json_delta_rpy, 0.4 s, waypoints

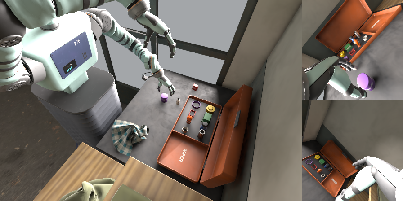R 471 57 1227, 0 0 -100, 100 0 0, 81, tips 13 -10 103, 18 89 104, 3 90 105. L 425 242 817, 0 0 -100, -100 0 0, 66, tips 13 0 104, 17 -79 105, 3 -78 105. Base. Camera 677 -357 1527, -32 55 -77, 88 47 -3

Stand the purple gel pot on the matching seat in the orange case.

{"right": {"position": {"x": -0.2, "y": 0.0, "z": 0.1}}, "left": {"position": {"x": -0.2, "y": -1.6, "z": -14.1}, "rotation": {"roll": 0.3, "pitch": -0.3, "yaw": 0.0}, "grip": 0.73, "thumb": {"thumb_x": 0.0, "thumb_y": -3.1, "thumb_z": 0.0}, "index": {"index_x": 0.0, "index_y": 2.1, "index_z": 0.0}, "middle": {"middle_x": 0.0, "middle_y": 2.0, "middle_z": 0.0}}, "base": {"forward": 0.0, "left": 0.1, "turn_left": 0.0}}
